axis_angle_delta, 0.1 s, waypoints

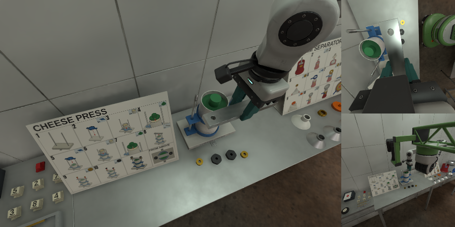R 669 -88 327, 1 0 -100, -100 1 -1, 36. Base. Camera 508 169 667, 52 -20 -83, -36 -93 0

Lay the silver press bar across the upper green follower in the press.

position: 6.9 -1.6 -1.0; rotation: -0.05 -0.67 0.74 0.4; gripper: 0.0
base: 0.0 0.0 0.0
